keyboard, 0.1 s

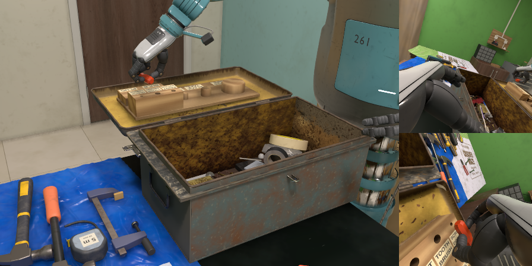R -130 342 955, -21 94 26, -77 0 -64, 6, tips 18 31 107, 18 60 109, 6 44 63. L 356 317 683, -60 39 70, 79 12 61, 96, tips 15 12 123, 21 -106 124, 4 -106 125. Base. Camera 1321, 1 45 89, 100 -2 0

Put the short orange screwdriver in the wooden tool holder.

R> r1 x6
